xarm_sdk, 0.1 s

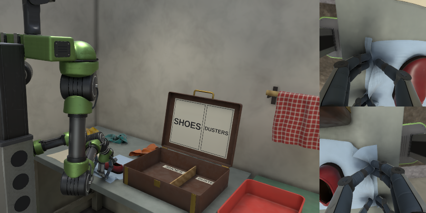R 374 -62 805, 0 0 -100, -100 0 0, 0, tips 0 -7 145, 12 4 146, -12 4 146. L 381 67 797, 0 0 -100, 100 0 0, 11, tips 0 14 145, 12 -15 146, -12 -14 146. Base. Camera -603 -1075 1532, 80 56 -23, 58 -81 5
right.set_servo_cartesian([374.0, -62.0, 805.0, -180.0, 0.1, -90.1])
right.set_gripper_position(0)
right.move_thumb(0.0, -6.7, 144.8)
right.move_index(11.5, 4.1, 146.1)
right.move_middle(-11.5, 4.1, 146.0)
left.set_servo_cartesian([381.2, 66.9, 797.1, 179.8, -0.2, 90.1])
left.set_gripper_position(74)
left.move_thumb(0.0, 13.5, 145.1)
left.move_index(11.5, -14.7, 146.2)
left.move_middle(-11.5, -14.3, 146.0)
base.move(0.0, 0.0, 0.0)

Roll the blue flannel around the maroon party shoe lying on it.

right.set_servo_cartesian([373.8, -62.0, 805.1, -180.0, 0.1, -90.1])
right.move_thumb(0.0, 20.3, 127.5)
right.move_index(11.5, -16.5, 134.5)
right.move_middle(-11.5, -16.9, 134.3)
left.set_servo_cartesian([384.0, 67.2, 794.7, 179.9, -0.2, 90.1])
left.set_gripper_position(30)
left.move_thumb(0.0, 9.5, 145.2)
left.move_index(11.5, -10.7, 146.2)
left.move_middle(-11.5, -10.9, 146.0)
